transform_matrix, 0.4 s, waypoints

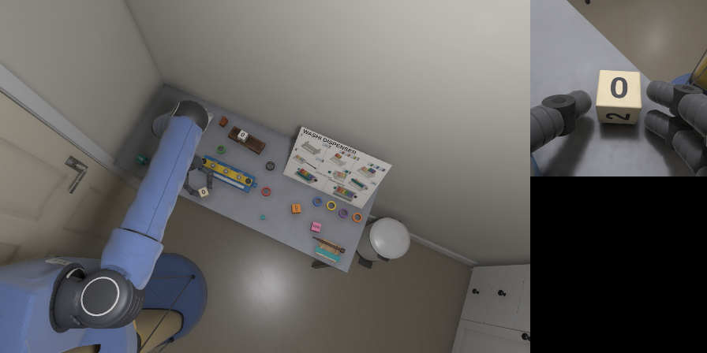R 540 -314 35, -70 -36 -61, -46 89 0, 49, tips 0 -37 176, 15 34 178, -15 36 178. Base. Camera 138 -587 1593, 29 -2 -96, 4 -100 3
matrix: -0.543 -0.458 -0.704 0.540 -0.281 0.889 -0.362 -0.314 0.792 0.001 -0.611 0.035; gripper: 0.049; thumb: 0.000 -0.037 0.176; index: 0.015 0.034 0.178; middle: -0.015 0.036 0.178
base: 0.000 0.000 0.000

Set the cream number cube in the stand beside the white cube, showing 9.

matrix: -0.544 -0.459 -0.703 0.538 -0.282 0.889 -0.362 -0.314 0.790 0.002 -0.613 0.034; gripper: 0.041; thumb: 0.000 -0.030 0.177; index: 0.015 0.027 0.179; middle: -0.015 0.029 0.179
